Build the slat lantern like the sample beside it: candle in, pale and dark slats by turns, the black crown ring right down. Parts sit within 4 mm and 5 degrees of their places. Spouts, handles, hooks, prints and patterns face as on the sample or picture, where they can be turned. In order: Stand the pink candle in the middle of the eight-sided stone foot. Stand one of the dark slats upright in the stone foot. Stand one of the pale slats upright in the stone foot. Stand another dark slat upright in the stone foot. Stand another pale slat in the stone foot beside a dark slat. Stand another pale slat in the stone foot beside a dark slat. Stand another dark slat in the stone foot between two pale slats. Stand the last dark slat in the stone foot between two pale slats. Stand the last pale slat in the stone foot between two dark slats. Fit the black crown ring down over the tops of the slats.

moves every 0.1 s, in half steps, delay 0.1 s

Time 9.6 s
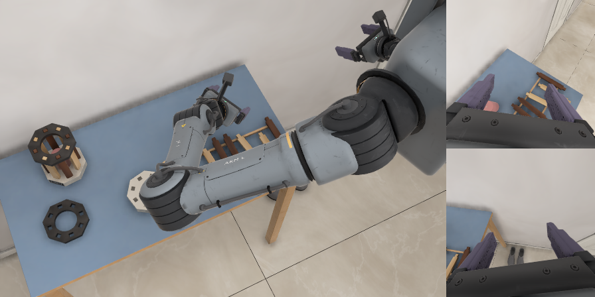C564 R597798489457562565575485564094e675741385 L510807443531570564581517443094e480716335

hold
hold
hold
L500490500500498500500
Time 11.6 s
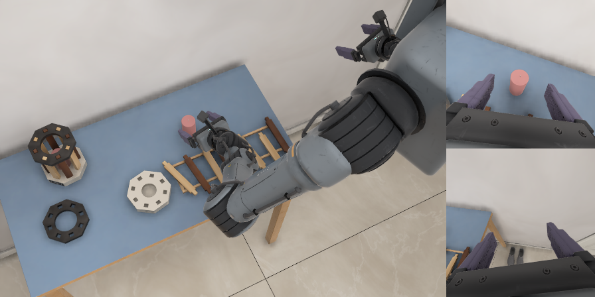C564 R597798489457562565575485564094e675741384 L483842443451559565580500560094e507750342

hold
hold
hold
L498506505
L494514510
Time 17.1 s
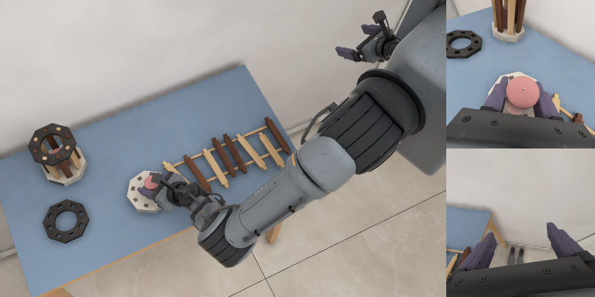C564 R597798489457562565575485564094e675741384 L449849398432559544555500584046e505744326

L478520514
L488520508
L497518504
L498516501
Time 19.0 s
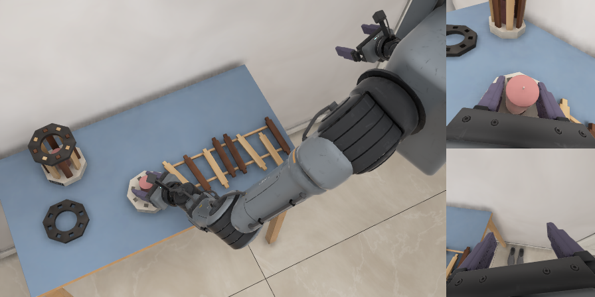C564 R597798489457562565575485564094e675741384 L445856400432558544555500584057e509750336

L536458477501500497500
L548446471506496495500
L556436469515490490500
L559444475526482480500
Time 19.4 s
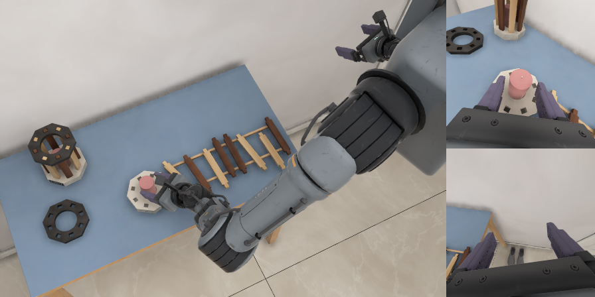C564 R597798489457562565575485564094e675741385 L454846395433559544553496585057e505744323

L549460486537474472500
L540476500546468468500
L534486505549466464500
L530490505546464463500
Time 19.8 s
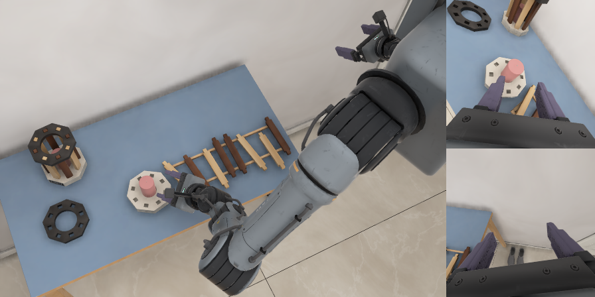C564 R597798489457562565575485564094e675741385 L464838393436560548529461587057e506738311

L528490506545464461500
L530492507545466461500e510498484
L529494503544466462500e511498486
L530494505543464460500e514500484
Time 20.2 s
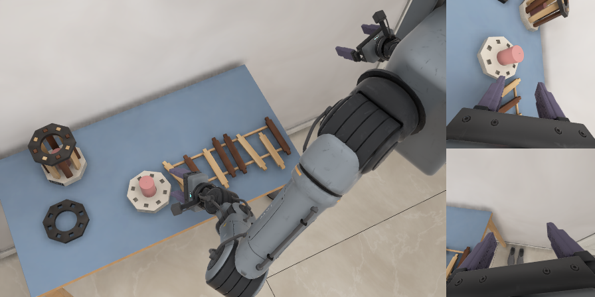C564 R597798489457562565575485564094e675741385 L471836394440560553491430571057e509738307

L532494506544464458500e516500483
L531494504542464459500
L530494505541464457500
L530496505541464457500
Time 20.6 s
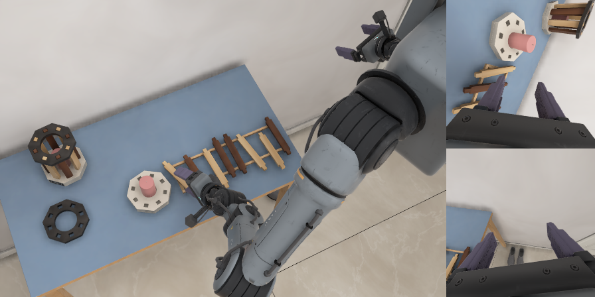C564 R597798489457562565575485564094e675741384 L478835395444561556451421537057e512738304

L530498505538464456500
L531498504538466456500
L530498505538464456500
L531500504535464453500
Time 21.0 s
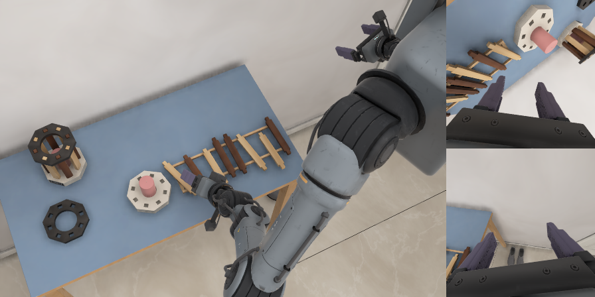C564 R597798489457562565575485564094e675741384 L484834396449561560422438498057e516738300

L531500504535464453500
L529500503535464453500
L530500505535464453500e519502493
L526510507530468458500e518508500
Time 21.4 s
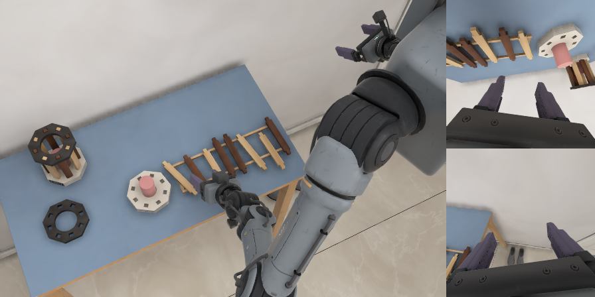C564 R597798489457562565575485564094e675741384 L491834397454562563411474462057e522739298

L518528509524476468500
L511536508514484479500
L503530505506492490500
L497520504
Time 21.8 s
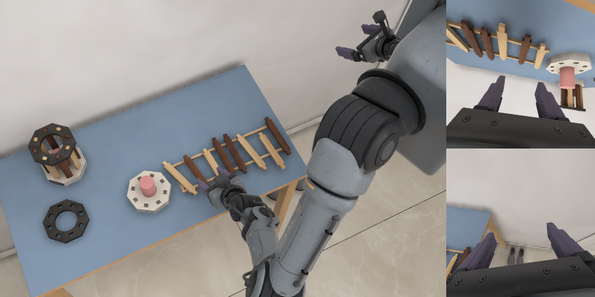C564 R597798489457562565575485564094e675741385 L495840399457562566416500445057e526743299

hold
hold
hold
hold
L500510500500500500474
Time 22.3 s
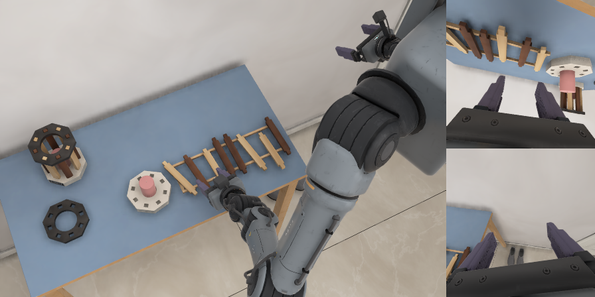C564 R597798489457562565575485564094e675741385 L494841399457562566417500445057e527744301

L498522501
L498532501
L498536501
L498538501
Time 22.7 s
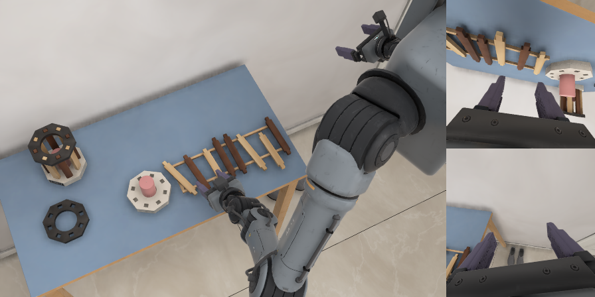C564 R597798489457562565575485564094e675741385 L494846399457562566416500445051e529746303

L497538504
L495538507
L494538510
L494536510
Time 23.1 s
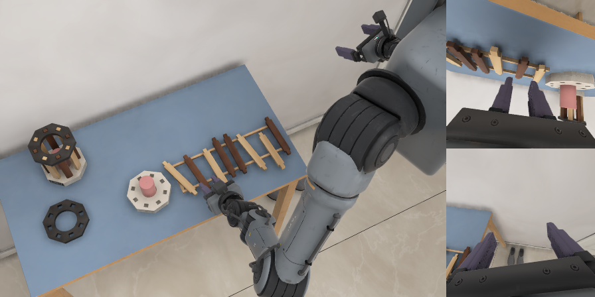C564 R597798489457562565575485564094e675741384 L493854400457562566417500445031e531751309

L494536510
L496530509
L497522508
L497512504
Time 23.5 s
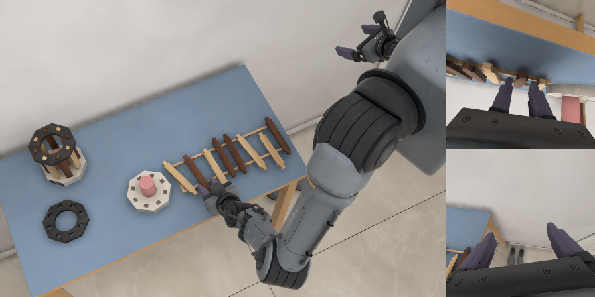C564 R597798489457562565575485564094e675741384 L492862402457562566416501445031e533755317

hold
hold
L499500498500500500469
hold
hold
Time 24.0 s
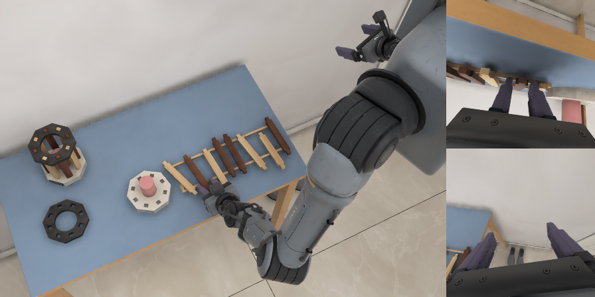C564 R597798489457562565575485564094e675741385 L492863403457562566416500445031e533756318

hold
hold
hold
hold
L500490500
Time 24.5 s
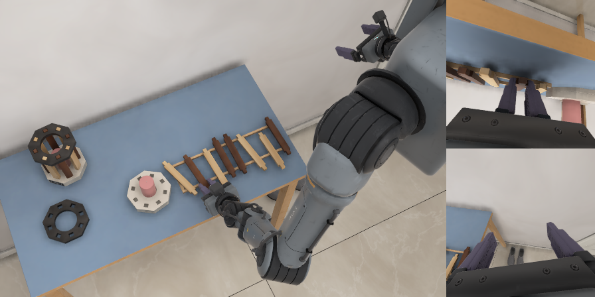C564 R597798489457562565575485564094e675741385 L491863402457562566417500445020e533756318

L498474501498502501500
L492450502496504504500
L480430510491506509500
L454426524481516521500e443466475
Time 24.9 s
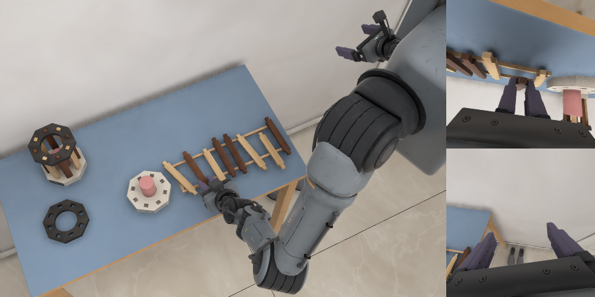C564 R597798489457562565575485564094e675741385 L490855403457563565415497447020e531753313

L426430535467528532500
L409438537459532539500
L409446528454530541500
L413454515448528540500
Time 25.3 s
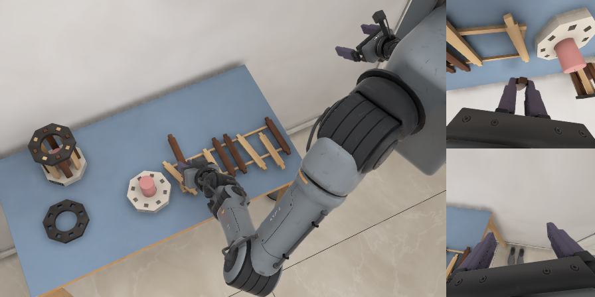C564 R597798489457562565575485564094e675741385 L474841410453567557412464470020e517746311

L417456504447524536500
L419460490443522533500
L427466479440520528500
L431470470437516521500
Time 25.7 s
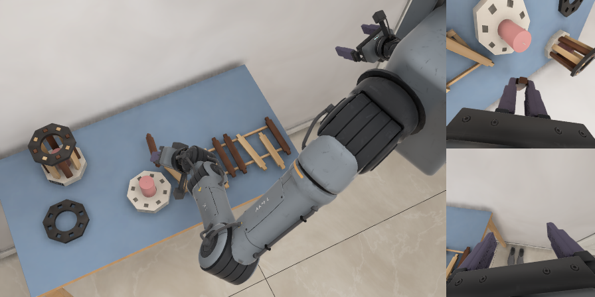C564 R597798489457562565575485564094e675741384 L456832409442573536423436508020e505741316

L435474461434514516500
L440476452432516508500
L445480445432516499500
L451482439434516489500
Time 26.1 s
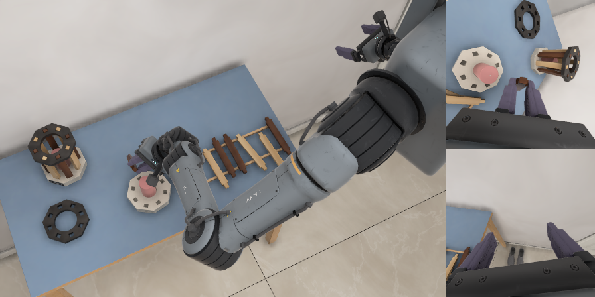C564 R597798489457562565575485564094e675741384 L442826400438578505433444549020e498736322

L460486439435516482500
L472492445437514478500
L487502457442514478500
L518518491458510483500
